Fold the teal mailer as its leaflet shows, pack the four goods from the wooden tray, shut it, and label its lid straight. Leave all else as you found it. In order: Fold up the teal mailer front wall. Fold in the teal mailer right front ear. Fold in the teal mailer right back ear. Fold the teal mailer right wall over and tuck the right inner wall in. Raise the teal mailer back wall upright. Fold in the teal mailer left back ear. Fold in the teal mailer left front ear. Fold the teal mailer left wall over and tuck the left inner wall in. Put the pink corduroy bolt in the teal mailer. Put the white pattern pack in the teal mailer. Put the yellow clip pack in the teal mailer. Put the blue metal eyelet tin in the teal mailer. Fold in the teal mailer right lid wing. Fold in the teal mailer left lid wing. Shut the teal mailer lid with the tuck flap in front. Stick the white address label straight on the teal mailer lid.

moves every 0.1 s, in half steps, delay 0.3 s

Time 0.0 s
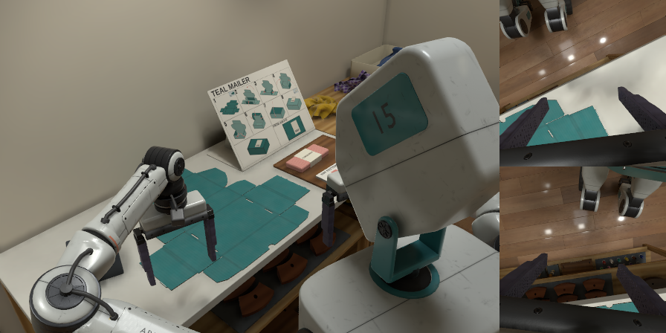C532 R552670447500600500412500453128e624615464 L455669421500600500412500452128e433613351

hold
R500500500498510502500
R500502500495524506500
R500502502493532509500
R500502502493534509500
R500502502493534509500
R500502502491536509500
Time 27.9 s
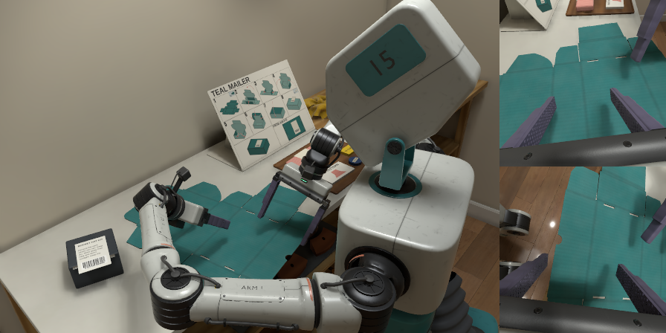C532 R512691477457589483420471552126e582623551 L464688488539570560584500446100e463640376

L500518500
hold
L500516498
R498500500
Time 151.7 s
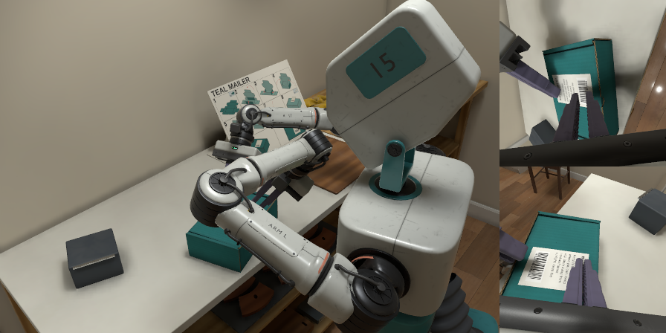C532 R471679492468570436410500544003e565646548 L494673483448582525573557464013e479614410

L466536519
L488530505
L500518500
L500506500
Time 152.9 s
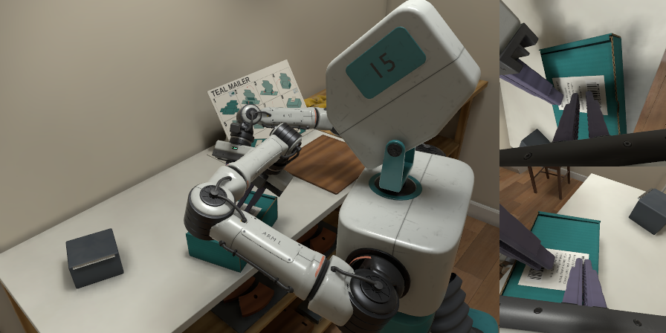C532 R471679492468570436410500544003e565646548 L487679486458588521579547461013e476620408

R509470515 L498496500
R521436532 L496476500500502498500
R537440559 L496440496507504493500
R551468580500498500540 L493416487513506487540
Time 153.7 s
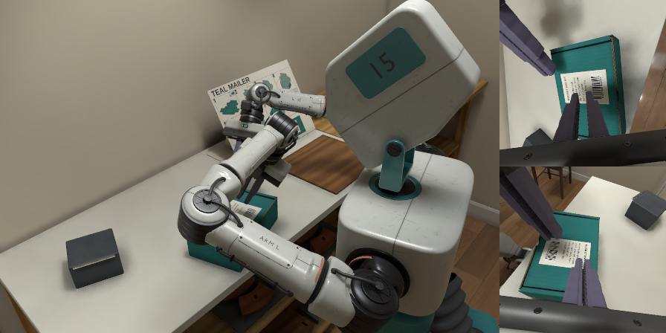C532 R480668507469570436410500544007e572642551 L487667484465589528581544461013e474617402

R556488589500500500540 L457494415515510485540
R553488582500498500521 L457494415515510485540
R532496547 L455494416513508485540
R509498515 L457492421513508485522
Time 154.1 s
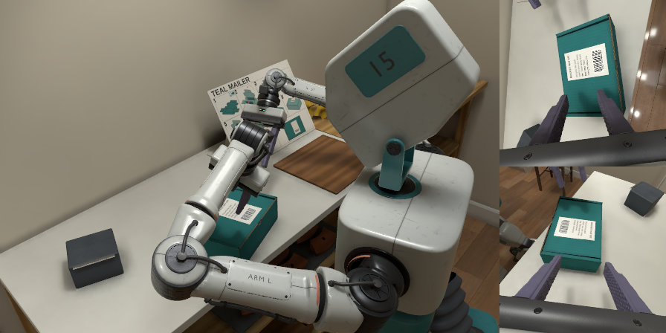C532 R493665526469570436410500544089e583642555 L477661466478588541583540460053e466623376

L476496452
L493500485
hold
hold
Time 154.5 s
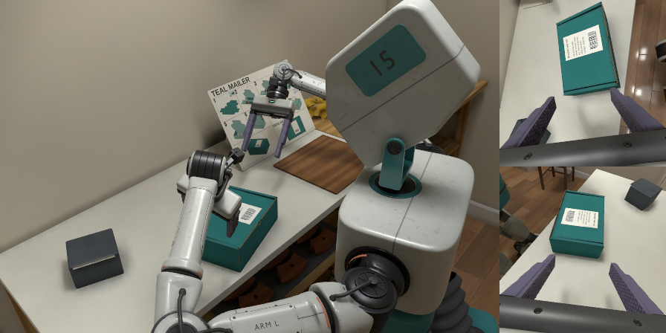C532 R499664535469570436410500543100e587641556 L468659449490585552584535459101e468634348

hold
hold
hold
hold
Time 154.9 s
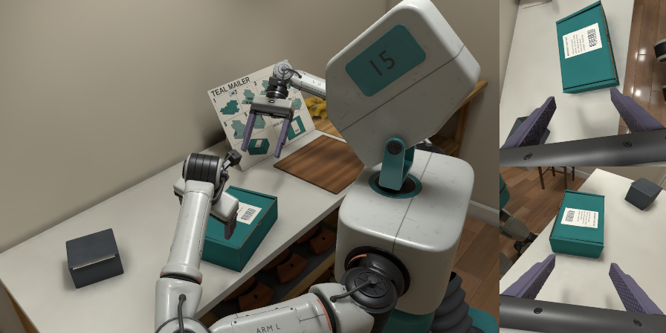C532 R499664535469570436410500543100e587641556 L468659448490585552584535458101e469634346

hold
hold
hold
hold
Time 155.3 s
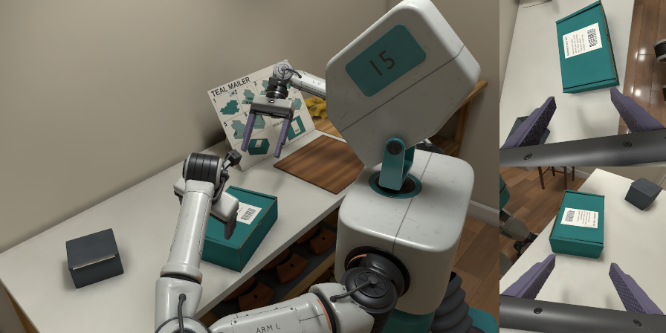C532 R499664535469570436410500543100e587641556 L468659448490585551584535459101e469634346

hold
hold
hold
hold
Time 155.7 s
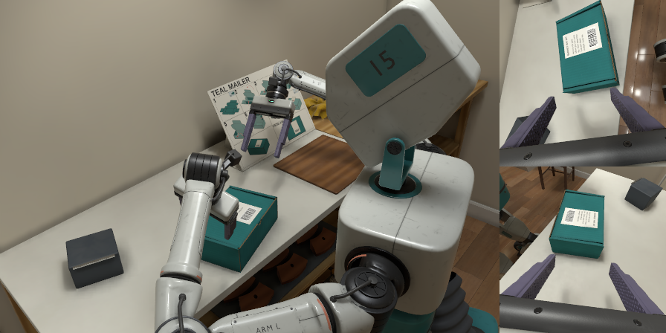C532 R499664535469570436410500543100e587641556 L468659448490585551584535459101e469634346

done
